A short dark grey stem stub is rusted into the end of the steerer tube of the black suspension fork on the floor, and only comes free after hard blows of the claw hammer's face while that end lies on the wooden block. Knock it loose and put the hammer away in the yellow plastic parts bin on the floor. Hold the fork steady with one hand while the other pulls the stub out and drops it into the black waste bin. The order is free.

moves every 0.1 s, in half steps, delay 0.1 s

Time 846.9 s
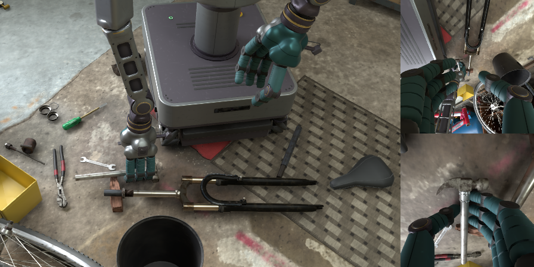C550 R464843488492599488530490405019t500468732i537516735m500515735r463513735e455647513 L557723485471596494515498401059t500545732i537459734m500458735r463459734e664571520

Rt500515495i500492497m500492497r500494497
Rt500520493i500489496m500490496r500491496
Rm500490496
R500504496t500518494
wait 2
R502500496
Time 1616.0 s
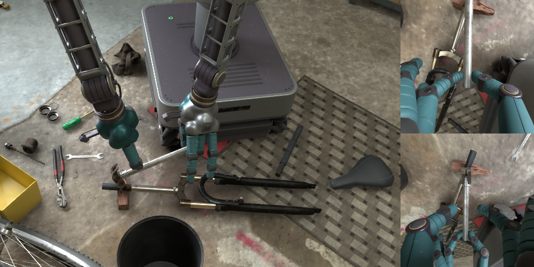C550 R466794472522597509463500593063t500455735i537652717m500546738r463657712e424606499 L511803489485599494463500593014t500523731i537375732m500481734r463376732e542608508

Rt500439497i500477512m500550498r500468518
Rt500460492m500535494r500477511
Ri500493501m500523493
Rt500491496i500493501r500494502
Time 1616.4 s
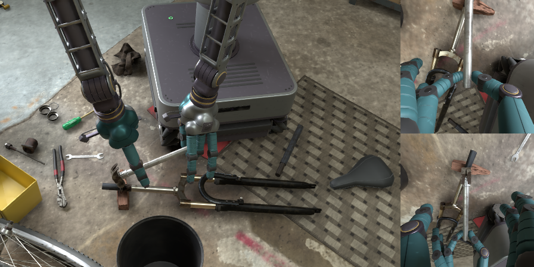C550 R466794472522597508463500593191t500387735i537623733m500606738r463620734e424606499 L511803489485599494463500593014t500523731i537375732m500481734r463376732e542608508

Rt500495497
Rt500500498i500496500m500500499r500497500
Rt500511499i500493500m500493500r500493500
Rt500512500i500488500m500488500r500488500
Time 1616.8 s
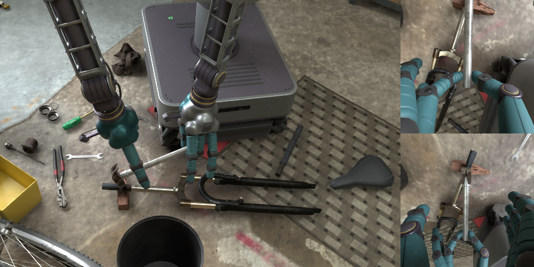C550 R466794472522597509463500593202t500384732i537615734m500615734r463615735e424606499 L511803489485599494463500593014t500523731i537375732m500481734r463376732e542608508

Rt500511500i500487500m500488500r500489500
Rt500507500i500488500m500489500r500489500
Rt500505500i500488500m500488500r500489500
Rt500505500i500488500m500488500r500489500
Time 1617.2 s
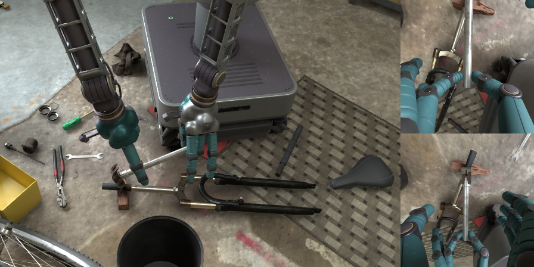C550 R466794472522597509463500593175t500397732i537599734m500600735r463600735e424606499 L511803489485599494463500593014t500523731i537375732m500481734r463376732e542608508

Rt500505500i500488500m500488500r500489500
Rt500507500i500488500m500488500r500489500
Rt500508499i500488500m500488500r500489499
Rt500509499i500488500m500488500r500489499
